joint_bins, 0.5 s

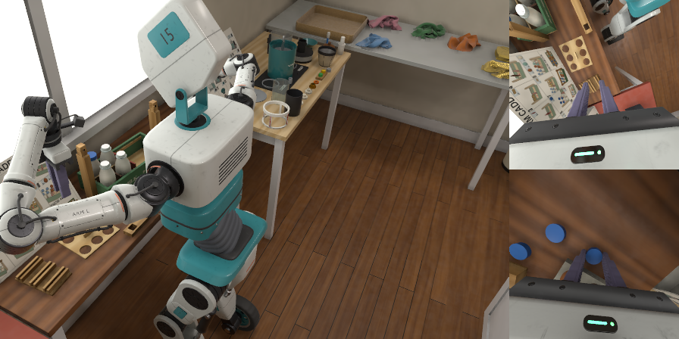R joints 96 71 -119 76 -82 67 -22, 449 -530 16, 0 0 -100, 43 -90 0, 39. L joints 119 68 -80 123 -60 113 -44, 310 290 323, 0 0 -100, -96 28 0, 26. Torso joints 362. Base. Camera -527 883 1184, 31 -70 -64, -89 -45 6

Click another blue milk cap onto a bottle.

137 131 132 134 125 139 132 57 128 128 128 128 128 128 128 51 128 128 128 128
